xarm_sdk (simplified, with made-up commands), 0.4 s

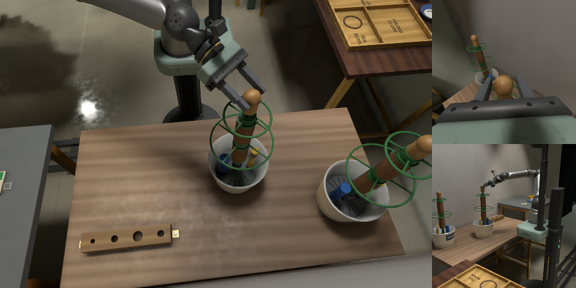R 539 172 497, 66 64 -39, 70 -71 2, 52. Camera 891 48 980, -45 6 -89, 10 99 1
arm.set_servo_cartesian([538.7, 171.8, 497.0, 176.6, -66.9, 47.7])
arm.set_gripper_position(404)

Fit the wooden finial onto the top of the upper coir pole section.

arm.set_servo_cartesian([539.3, 174.3, 520.3, 173.5, -81.1, 46.0])
